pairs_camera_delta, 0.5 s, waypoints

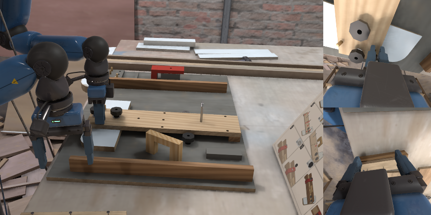R -206 111 787, 4 89 46, 99 -8 7, 90. L -191 34 1124, -2 89 46, 3 46 -89, 12. Base. Camera 1411, 2 -89 -46

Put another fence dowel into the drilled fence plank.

R: position x=+0 y=+0 z=+0 | L: position x=+1 y=-16 z=-8 rotation rx=-0.2 ry=+0.0 rz=+0.0 grip=+8 | base forward=+0 left=+0 turn_left=+0.0
